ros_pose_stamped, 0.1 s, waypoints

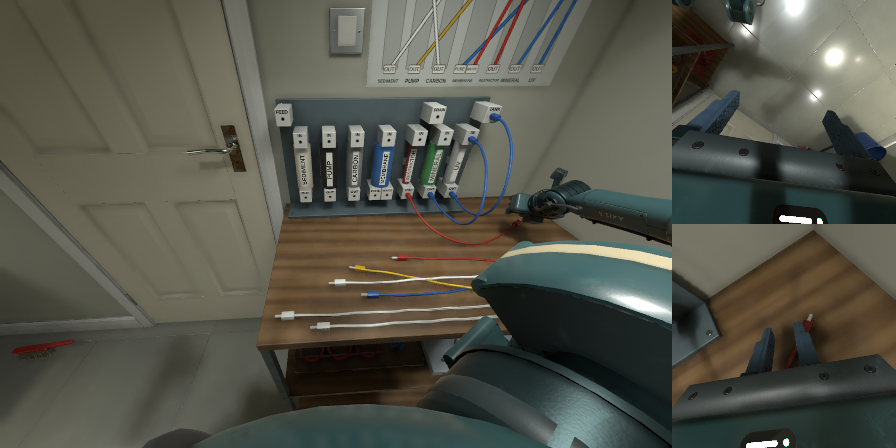R 264 -831 61, 45 -59 -67, -80 -60 -1, 27. L 301 378 210, 0 0 -100, 1 100 0, 110. Base. Head -34 38. Camera 101 -48 459, 65 -44 -61, -56 -83 0
right_pose: {position: {x: 0.2639, y: -0.8312, z: 0.0612}, orientation: {x: 0.817, y: -0.410, z: 0.365, w: 0.176}}
right_gripper: {position: 0.0266}
left_pose: {position: {x: 0.3009, y: 0.3784, z: 0.2097}, orientation: {x: 0.004, y: 1.000, z: -0.002, w: 0.001}}
left_gripper: {position: 0.1100}
base: {forward: 0.0000, left: 0.0000, turn_left: 0.000}
head: {pan: -0.591, tilt: 0.662}

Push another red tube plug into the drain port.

right_pose: {position: {x: 0.2583, y: -0.8395, z: 0.0512}, orientation: {x: 0.790, y: -0.460, z: 0.353, w: 0.198}}
left_pose: {position: {x: 0.3014, y: 0.3786, z: 0.2099}, orientation: {x: -0.001, y: 1.000, z: -0.001, w: 0.000}}
base: {forward: 0.0001, left: 0.0001, turn_left: 0.000}
head: {pan: -0.579, tilt: 0.657}
